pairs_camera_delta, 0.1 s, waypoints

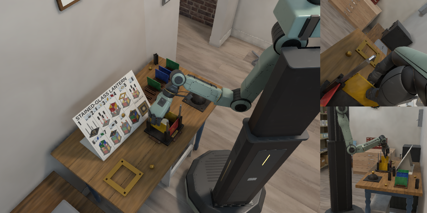R -10 79 1379, -17 59 79, -58 59 -56, 0, tips 20 48 148, 31 64 150, 9 64 150, -13 52 68. Base. Camera 1285, 1 -61 -79

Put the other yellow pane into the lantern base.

position x=+0 y=+5 z=+7 rotation rx=+0.0 ry=-0.1 rz=+0.1 grip=+1 thumb thumb_x=+3 thumb_y=+17 thumb_z=-7 index index_x=-2 index_y=-8 index_z=-4 middle middle_x=-1 middle_y=-9 middle_z=-4 ring ring_x=+0 ring_y=+0 ring_z=+0 | base forward=+0 left=+0 turn_left=+0.0
